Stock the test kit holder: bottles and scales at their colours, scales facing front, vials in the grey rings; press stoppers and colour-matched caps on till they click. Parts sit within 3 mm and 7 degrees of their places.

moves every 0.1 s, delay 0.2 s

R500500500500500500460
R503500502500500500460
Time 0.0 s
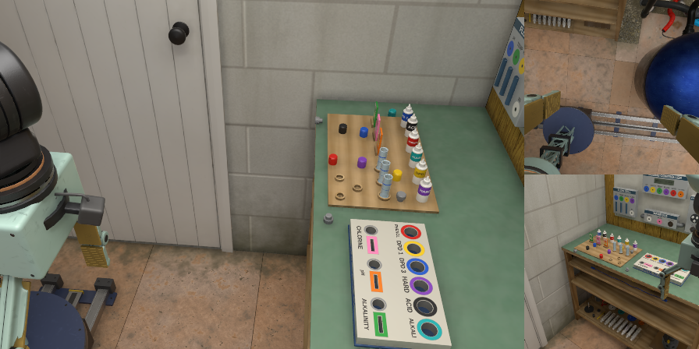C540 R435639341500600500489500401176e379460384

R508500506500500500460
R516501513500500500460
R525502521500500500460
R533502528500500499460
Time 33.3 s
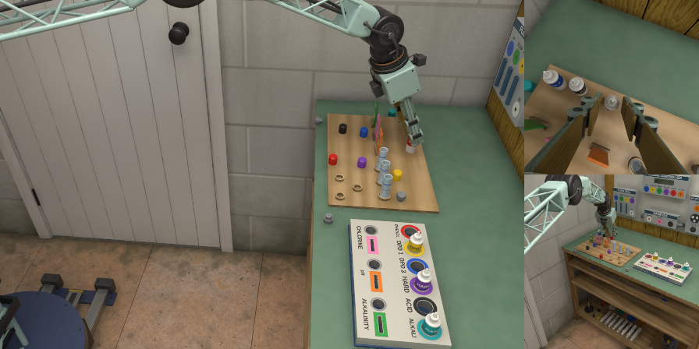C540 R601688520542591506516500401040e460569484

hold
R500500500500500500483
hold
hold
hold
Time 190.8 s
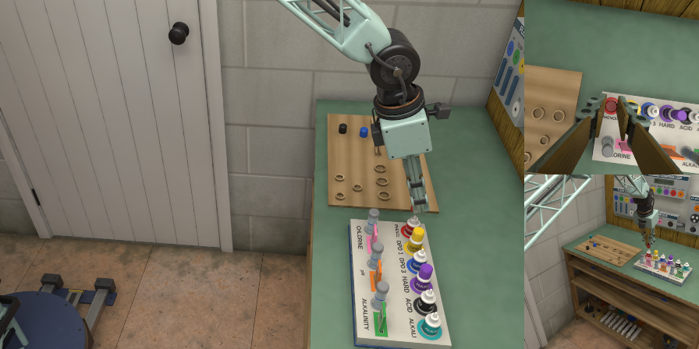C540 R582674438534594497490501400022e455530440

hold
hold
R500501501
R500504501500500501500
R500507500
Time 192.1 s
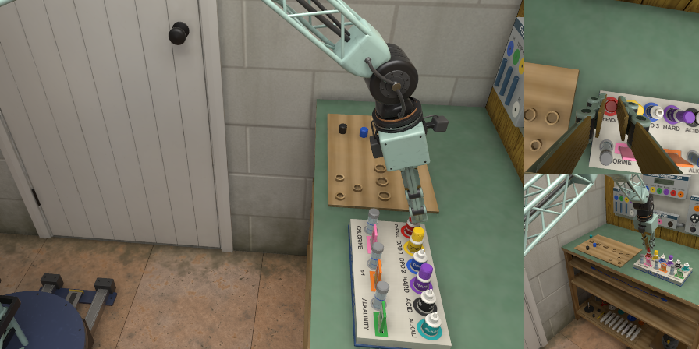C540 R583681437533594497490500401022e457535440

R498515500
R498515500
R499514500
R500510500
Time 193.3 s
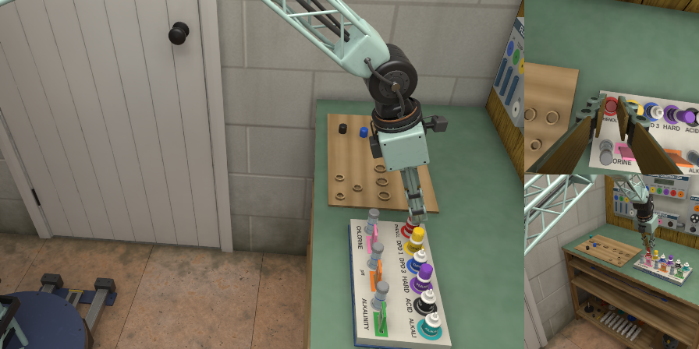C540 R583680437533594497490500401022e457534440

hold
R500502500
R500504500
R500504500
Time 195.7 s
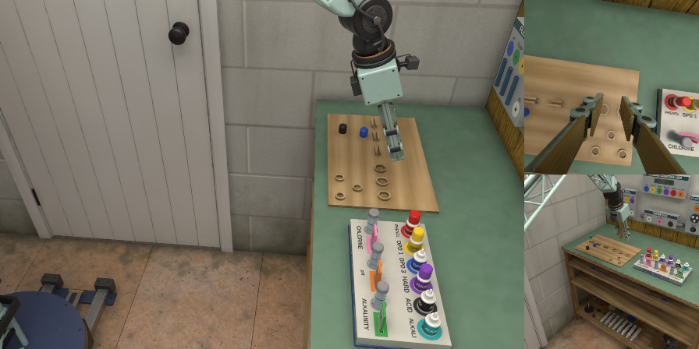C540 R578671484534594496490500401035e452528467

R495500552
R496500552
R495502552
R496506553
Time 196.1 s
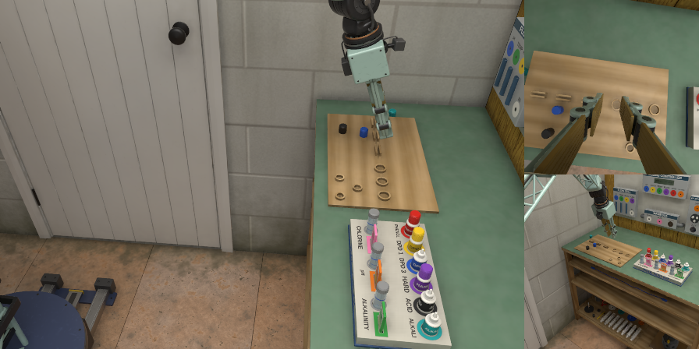C540 R576671507533594496490500401035e450531480

R496511550500500499500
R496517545
R496523539
R499526525
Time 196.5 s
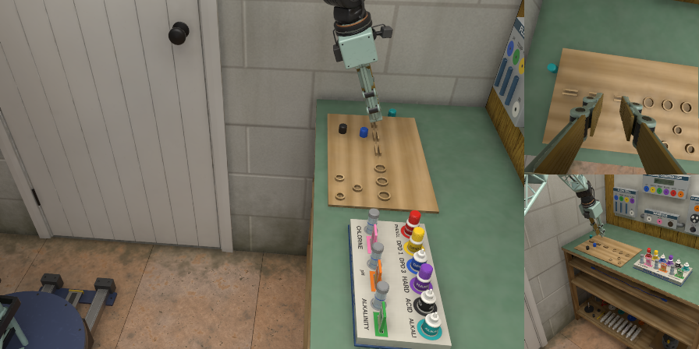C540 R574674529534594496489499401035e448538494

R499524513
R500516504
R500509501
R500503500
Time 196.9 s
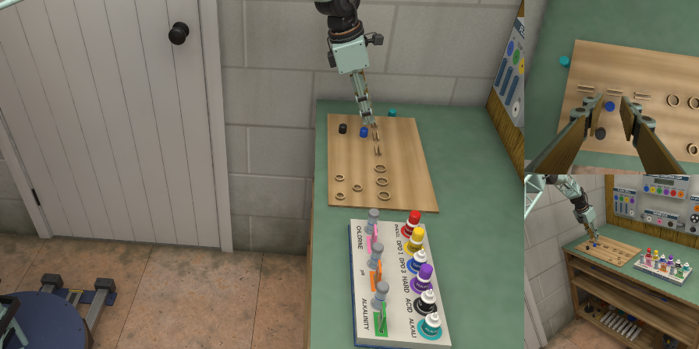C540 R573684539534594495489499401035e449548502

hold
hold
R500505499
R500510499
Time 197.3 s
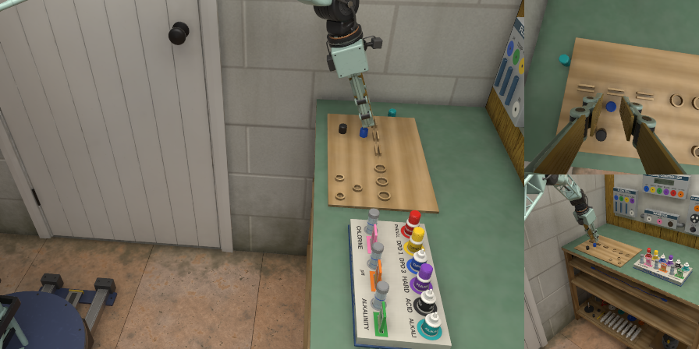C540 R573686539534594496489500401035e449549502

R500516500
R500517500
R500514500
R500509500
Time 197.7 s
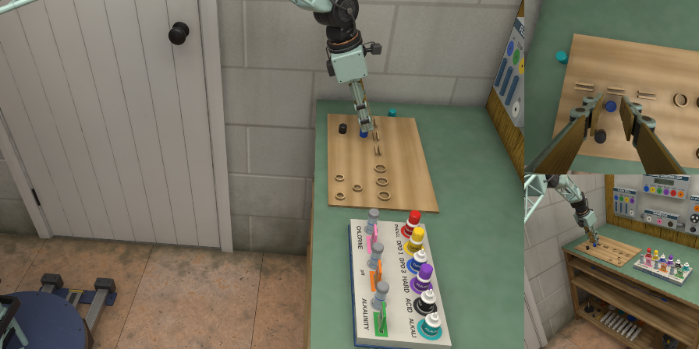C540 R573691539534594496490500401035e450552502

R500504500
R500503500
hold
hold
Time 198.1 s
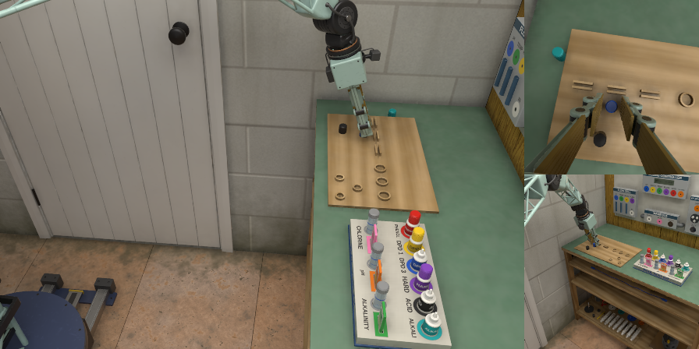C540 R573695539534594496490500401035e451555502

R500500500500500500465
hold
hold
hold
hold
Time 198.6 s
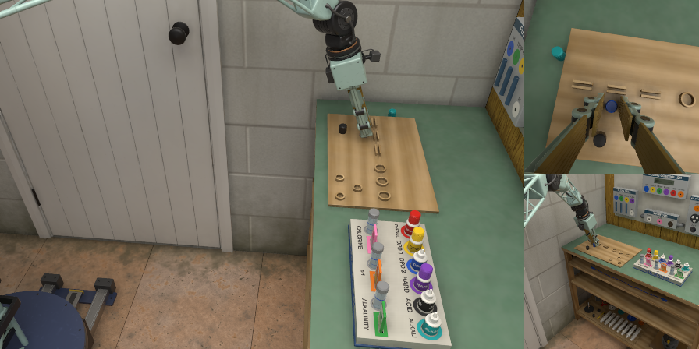C540 R573695539534594496490500401025e451555502

hold
R500497500
R500492500
R500482498
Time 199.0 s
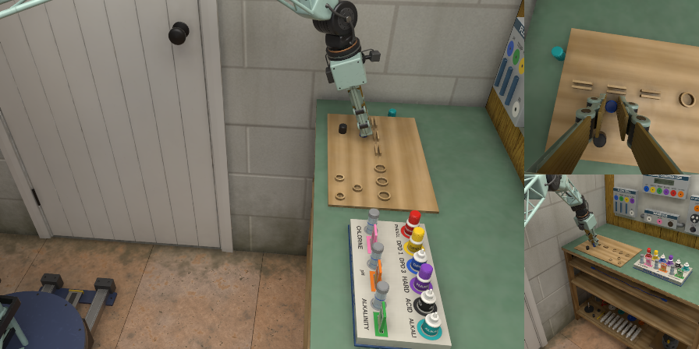C540 R573695539534594496490500401022e451555502

R500471495
R500464488
R501463479
R502468467
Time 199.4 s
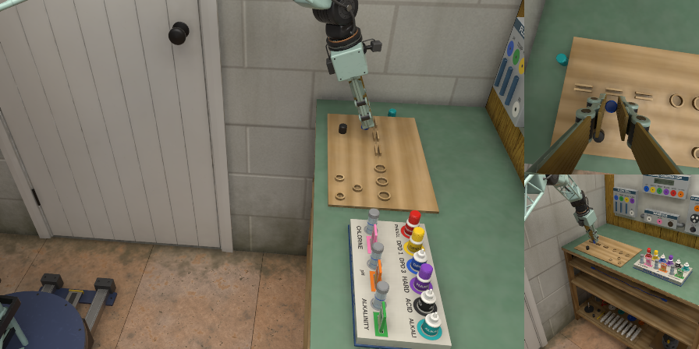C540 R573685538535594496490500401022e449549501

R502474458
R503483452
R503491450
R503496449
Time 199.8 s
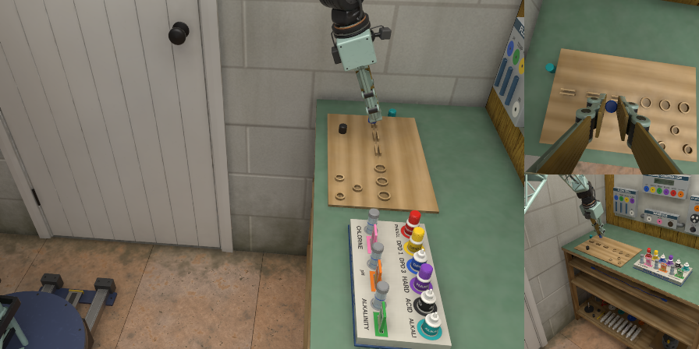C540 R574672522535594497490500401022e448535493

R502499448
R502500448
R502500448
R503500448
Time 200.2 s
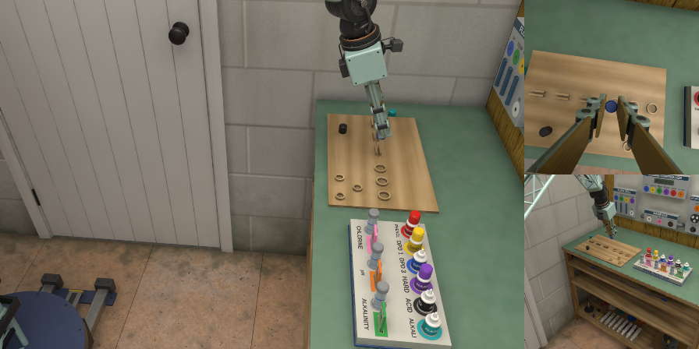C540 R575671499535594497490500401022e449528479

R503500448
R503500448
R503500448
R503500448
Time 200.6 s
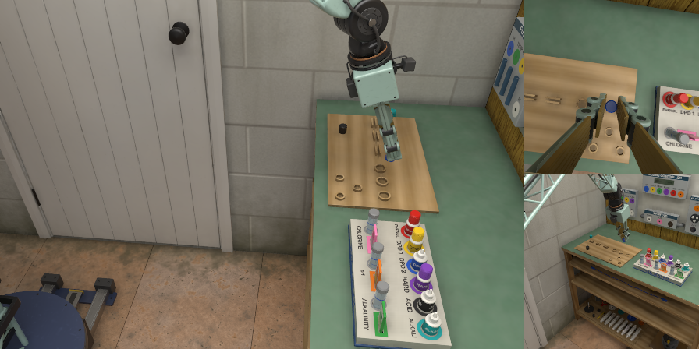C540 R576671476534594497490500401022e451525465

R502500448
R502500448
R503500447
R503500447
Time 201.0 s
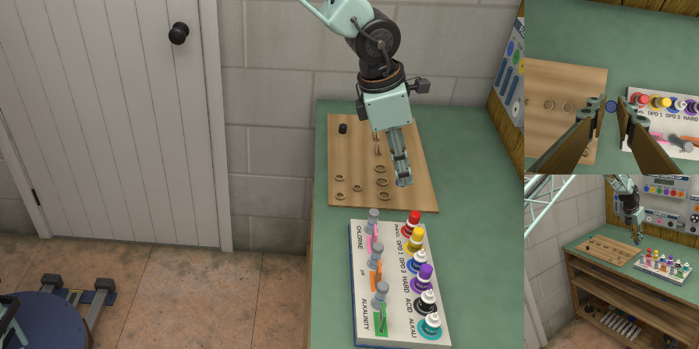C540 R578671453534594497490500401022e452524452

R503501448
R502501450
R502503451
R502505458
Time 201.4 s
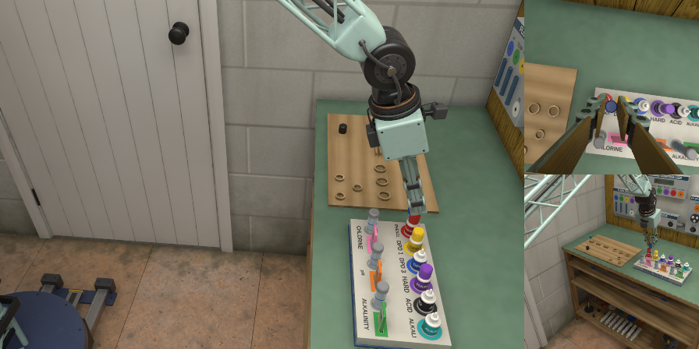C540 R579671430534594497490500401022e453525438

R502506469
R501507480
R500506490
R500505496
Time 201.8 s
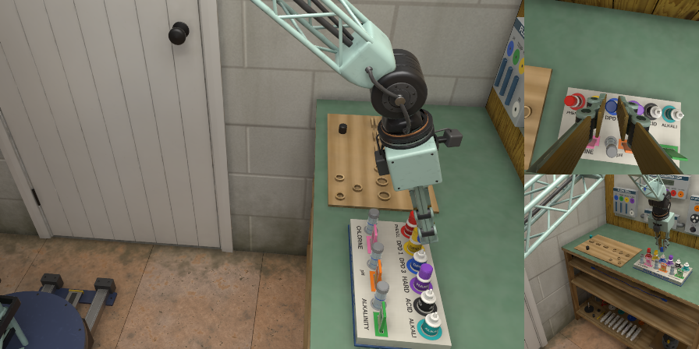C540 R580673414534594497490501401022e453528426

hold
R500500500
hold
hold
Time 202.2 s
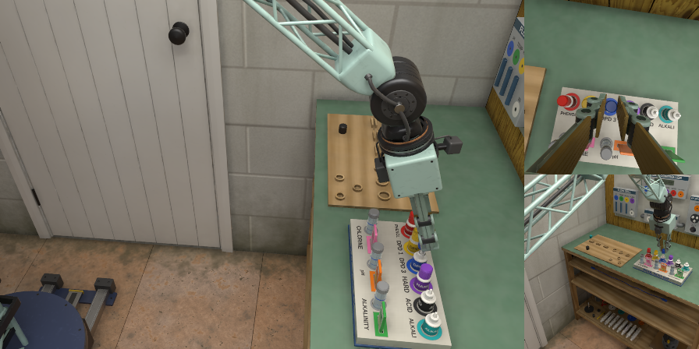C540 R580675412534594496490500401022e454529425

R500502500
R500504500
R500507500
R500509500
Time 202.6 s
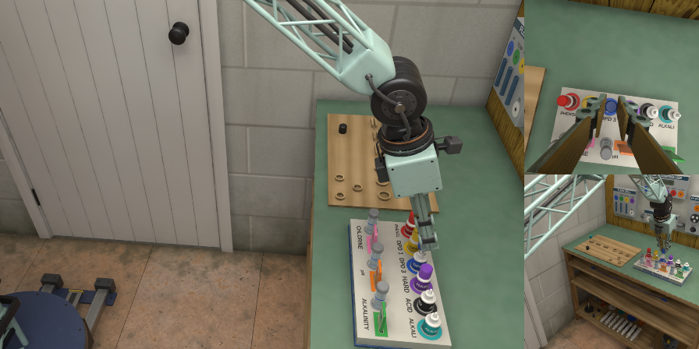C540 R580675412534594496490500401022e454529425

R500509500
R500508500
R500508500
R500509500
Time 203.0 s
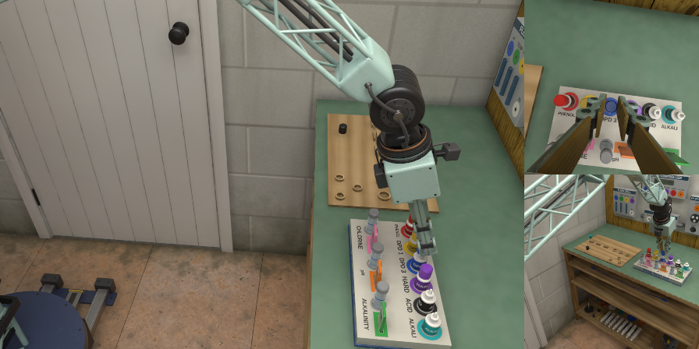C540 R580679412534594496490500401022e455532425

R500511500
R500511500
R499513500
R499516500
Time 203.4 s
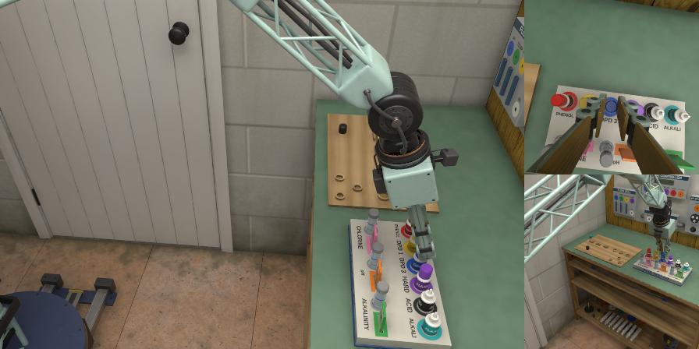C540 R580682412534594496490500401022e456534425

hold
hold
R499509500
R499504500
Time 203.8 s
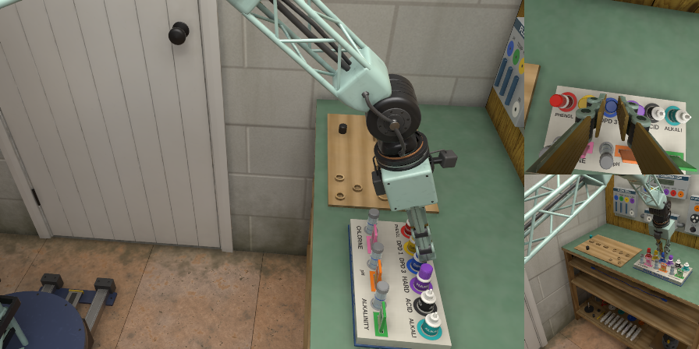C540 R580682412535594496490500401022e456534425

R499499500
R500496500
R500494500
R500494500
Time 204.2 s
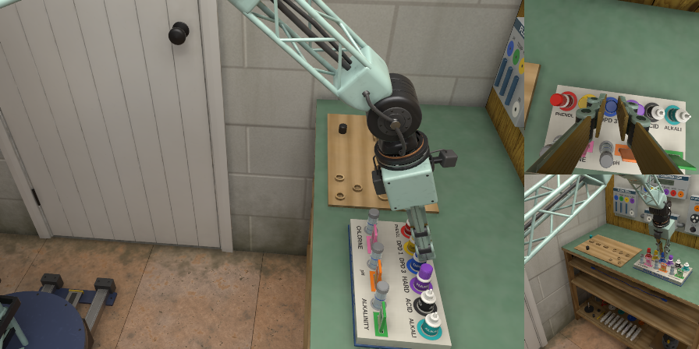C540 R580682412534594496490500401022e456534425

hold
hold
hold
R500498500
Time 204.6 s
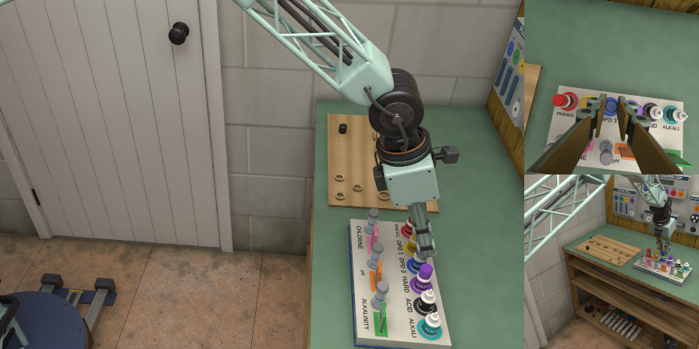C540 R580680412534594496490500401022e455533425

R500496500
R500493500
R500492500
R500492500
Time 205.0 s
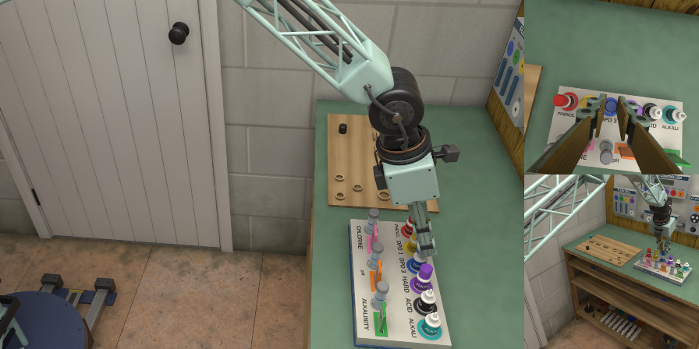C540 R580679412534594496490500401022e455532425

R500493500
R500496500
R500497500
hold
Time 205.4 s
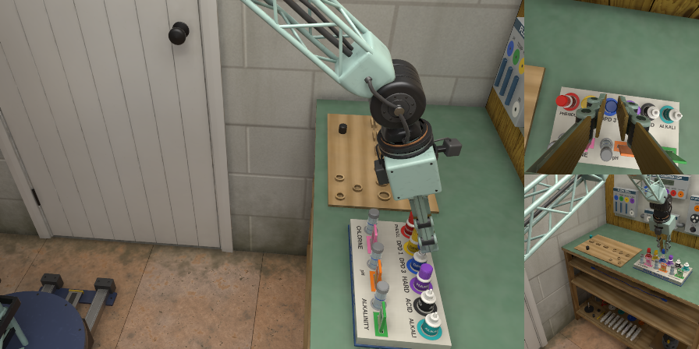C540 R580676412534594496490500401022e454530425

hold
hold
R500503500
R500505500
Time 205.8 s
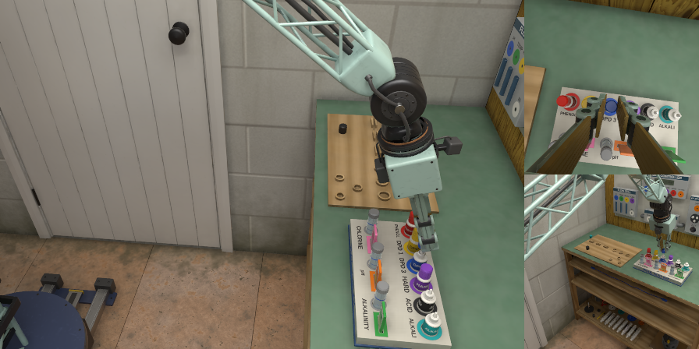C540 R580675412534594496490500401022e454530425

R500508500500500499500
R500509500
R500509500
R500508500
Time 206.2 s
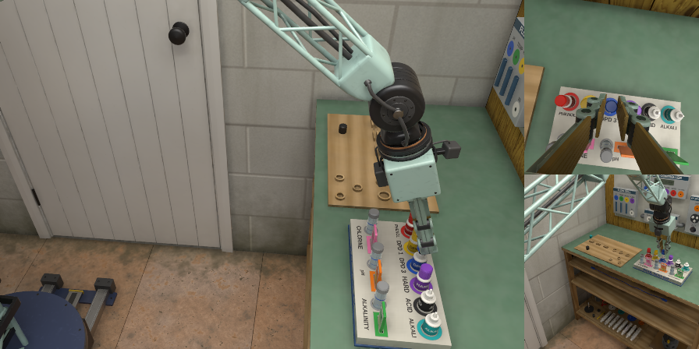C540 R580678412535594496490500401022e454531425

R500507500
R500507500
R500506500
R500504500500500500510
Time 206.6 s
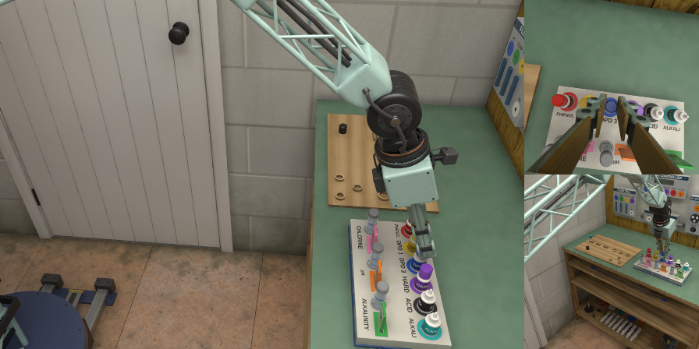C540 R580681412535594496490500401022e455533425

R499502500
hold
hold
hold
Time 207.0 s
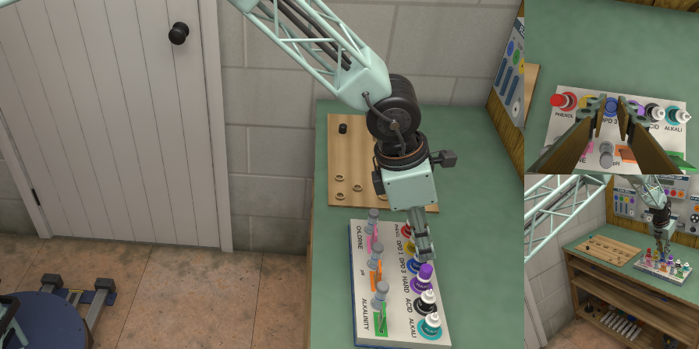C540 R580682412535594496490500401027e456534425

hold
R500499500
R500495500
R500489500
R500487500
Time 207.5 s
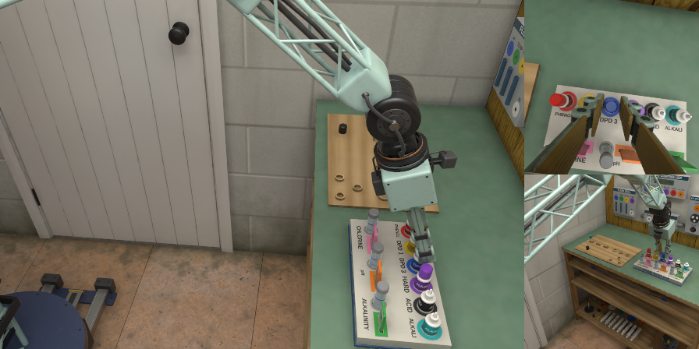C540 R580683412535594496490500401032e456534425

R500489500500500500468
R502494500
R504497500
R505500499
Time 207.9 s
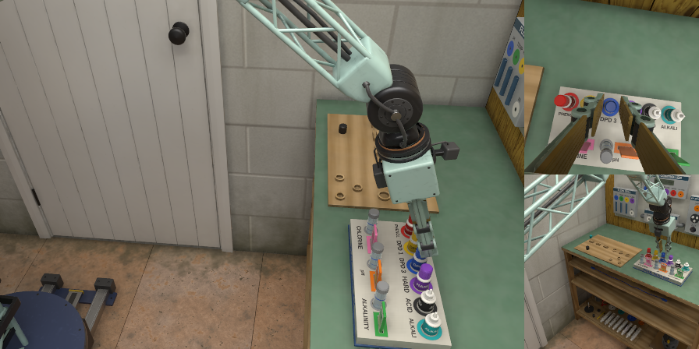C540 R580678412535594496490500401031e454531425

R504501499
hold
hold
R500502500
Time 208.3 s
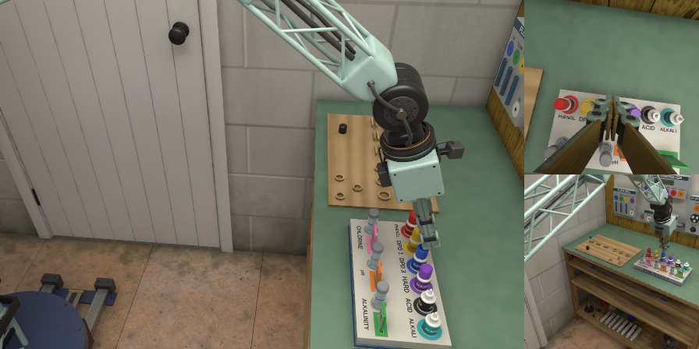C540 R582677412535594496490500401000e455532425

R500504500
R500508500
R499511500
R499516500
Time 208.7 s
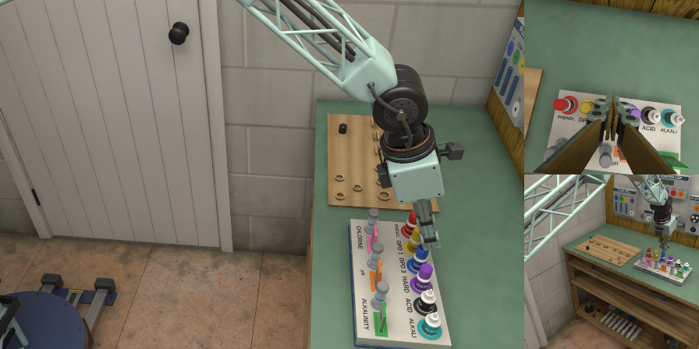C540 R582678412535594496490500401000e455532425

R499521500
R499521500
hold
R499515500
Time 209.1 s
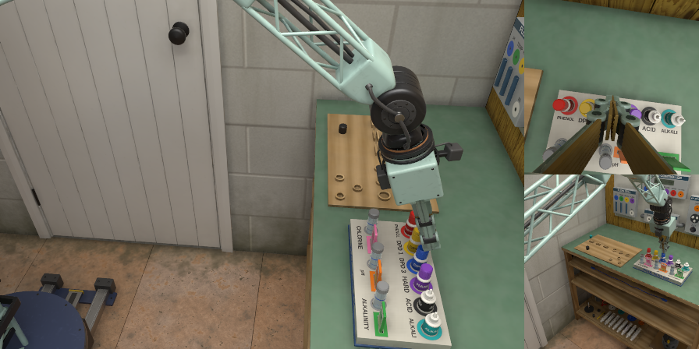C540 R582678412536593496490500401000e455533425

R499509500
R500504500
R500499500
R500497500
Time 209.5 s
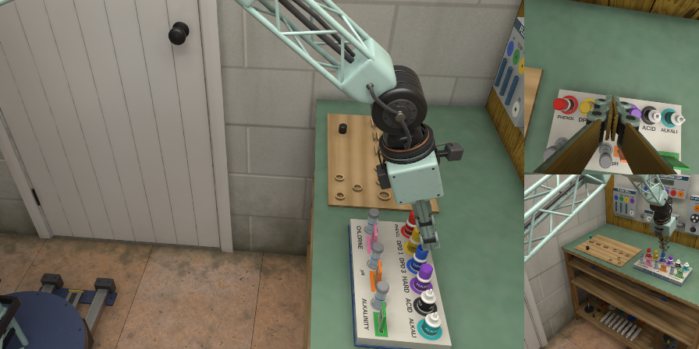C540 R582678412535594496490500401000e455533425

R500496500500500500526
hold
hold
hold
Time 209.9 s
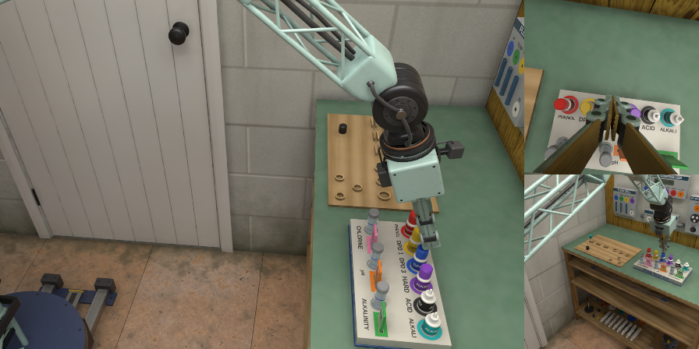C540 R582677412535594496490500401004e455532425

hold
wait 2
R497501501
R494502501
R495505500
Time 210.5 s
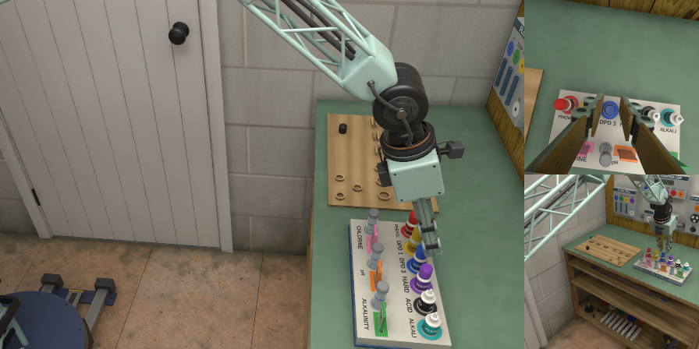C540 R582677412535594496490500401032e455532425

R498509500
R500511500
R500510500
R500506500
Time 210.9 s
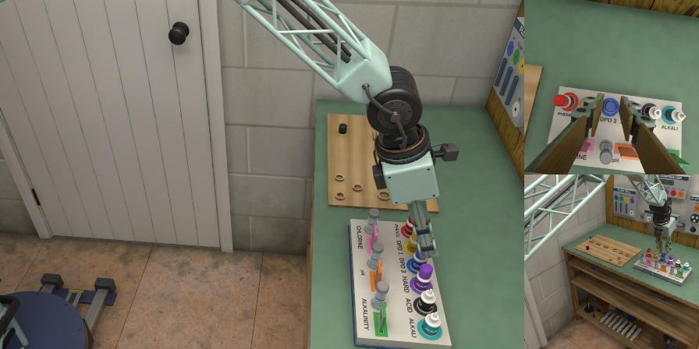C540 R580679412535594496490500401032e455532425

R500504500
hold
R500500500500500500468
hold
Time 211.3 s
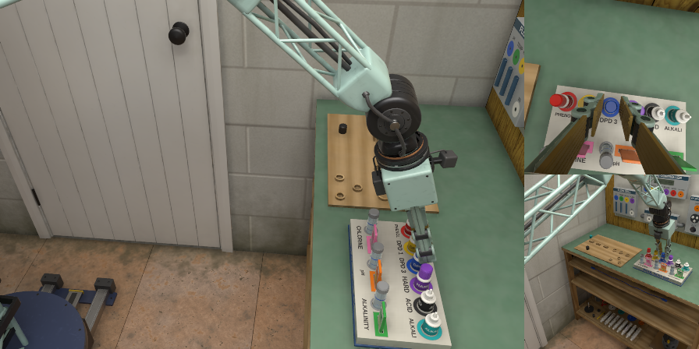C540 R580682412535594496490500401032e456534425

hold
hold
hold
hold
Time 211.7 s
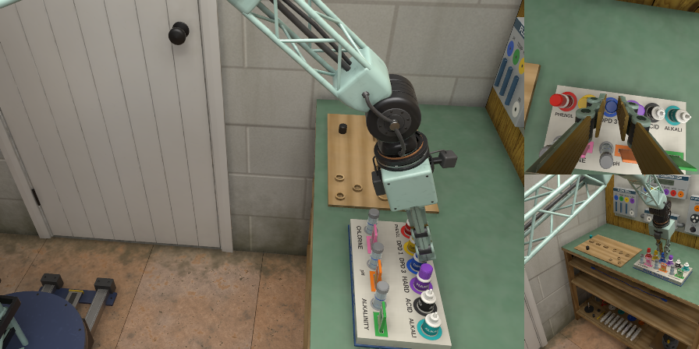C540 R580682412535594496490500401022e456534425

hold
R500499500
R500497500
R500496500
R500496500
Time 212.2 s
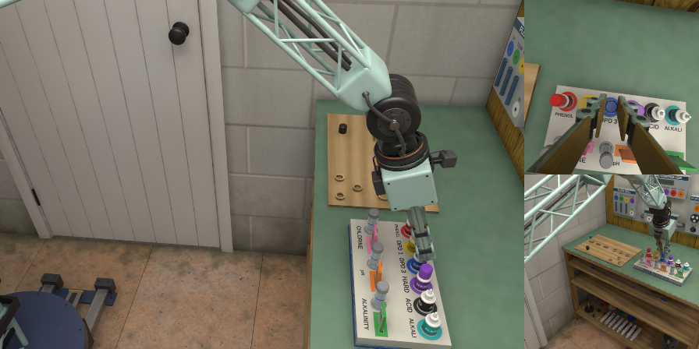C540 R580682412535594496490500401022e456534425

R500498500
hold
hold
R500502500
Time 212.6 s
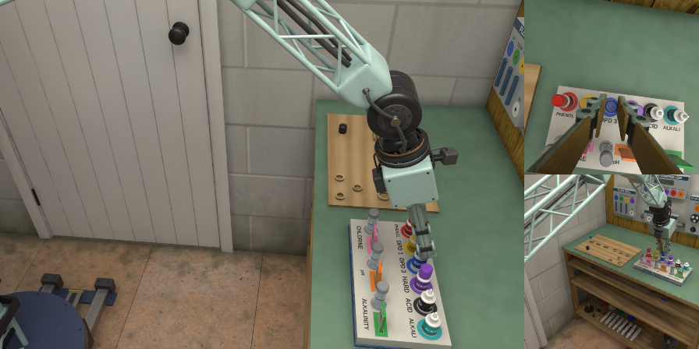C540 R580681412535594496490500401022e455533425

R500504500
R500505500
R499504500500500500510
R499502500500500500508
hold
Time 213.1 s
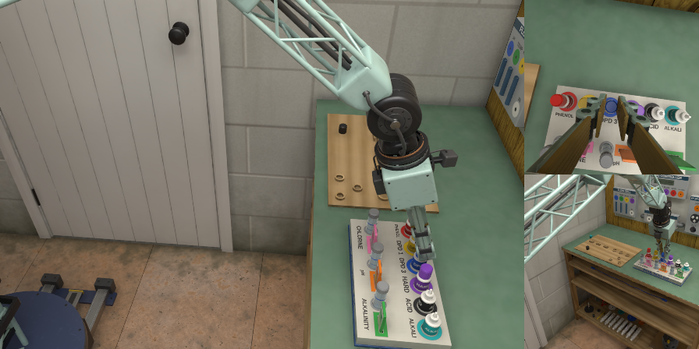C540 R580682412535594496490500401022e456534425

hold
R501498500
R501494500
R500488500
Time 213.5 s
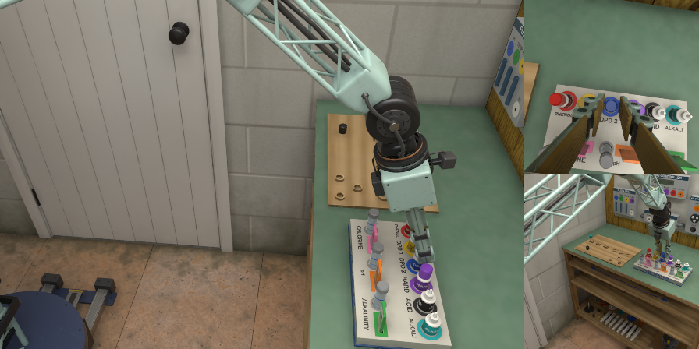C540 R580683412535594496490500401030e456534425

R499480503
R498476508
R497478520
R495483532
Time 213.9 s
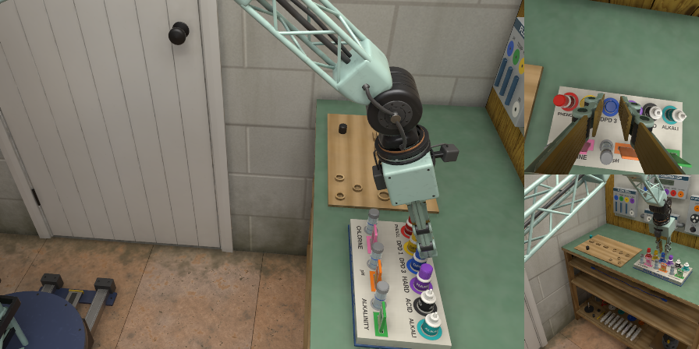C540 R580678413535594496490500401030e454531425

R493491544
R493495549
R492498551
R492500551500500501505
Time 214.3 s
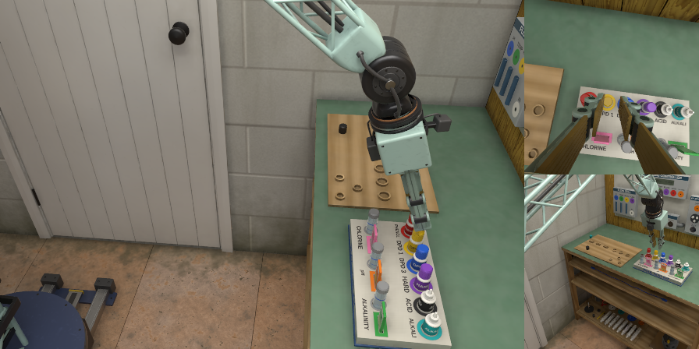C540 R578670426535594496490500401030e452523433

R492500552
R492500552
R492500552
R492500551
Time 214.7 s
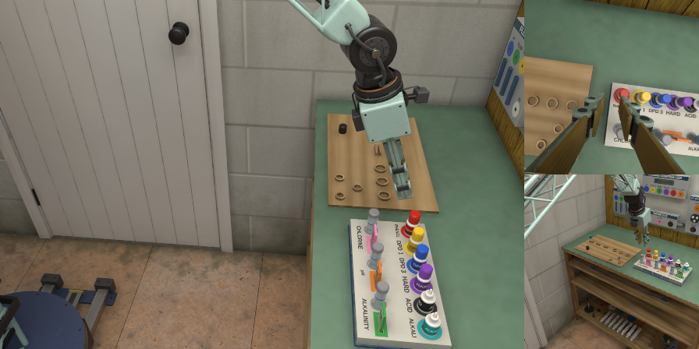C540 R574670448535594496489499401032e450520447

R491500551
R491500551
R491500552
R492501552
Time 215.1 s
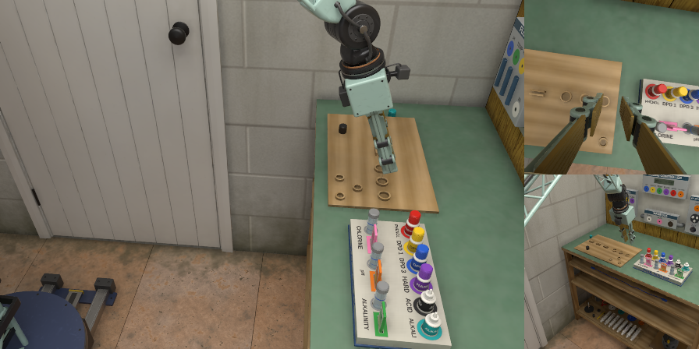C540 R570670471535594496489499401035e448519461

R492501551
R492500551
R492500551
R492500551
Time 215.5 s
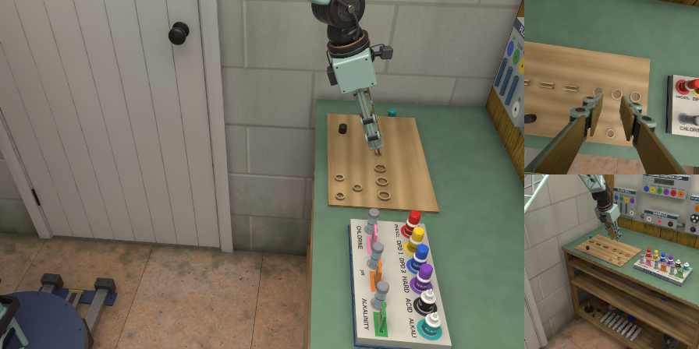C540 R566670494535594496489499401035e446519475

R492501552
R491503552
R492507551
R492512548
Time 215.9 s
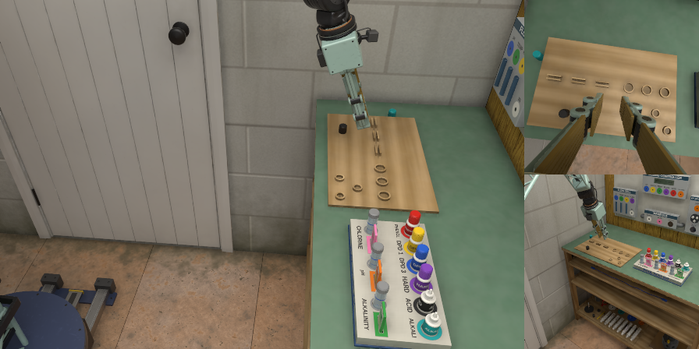C540 R563670516534594496489499401035e443522489

R494520542
R494526535
R496528523
R498524511
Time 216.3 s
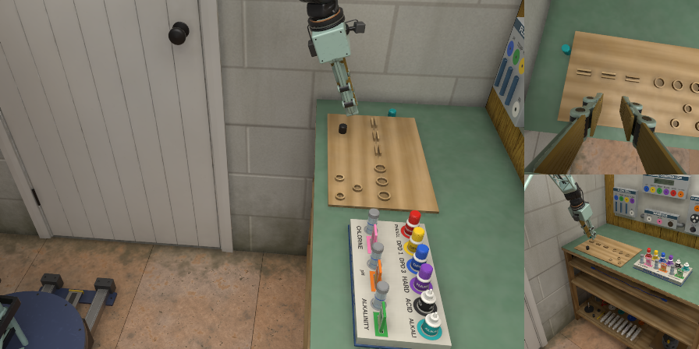C540 R559675537534594495489499401035e442529501

R500515503
R500508501
R500504500
hold
